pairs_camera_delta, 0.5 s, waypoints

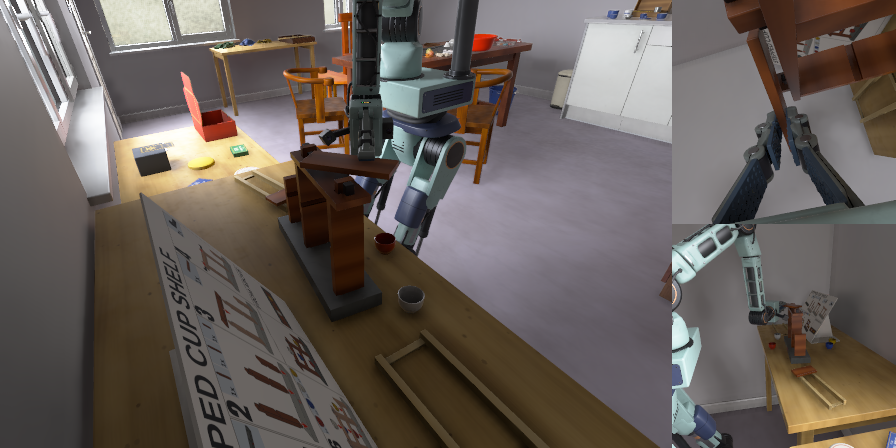R 48 -102 573, -6 54 -84, 5 84 54, 8. Base. Camera 459, -5 -84 -54

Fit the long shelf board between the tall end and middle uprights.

position x=+53 y=-11 z=+15 rotation rx=+1.1 ry=+26.7 rz=+17.1 grip=-8 | base forward=+0 left=+0 turn_left=+0.0
